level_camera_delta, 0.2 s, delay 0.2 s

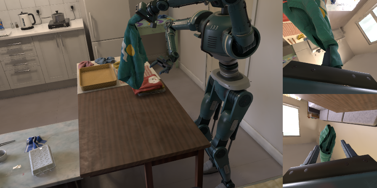R 42 629 1477, -63 7 -77, 73 38 -57, 70. L -62 278 1320, -72 46 52, -68 -63 -39, 3. Base. Camera 1656, -4 48 88, 100 9 0

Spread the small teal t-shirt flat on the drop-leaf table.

R510506480479509494500 L494500502500494498499
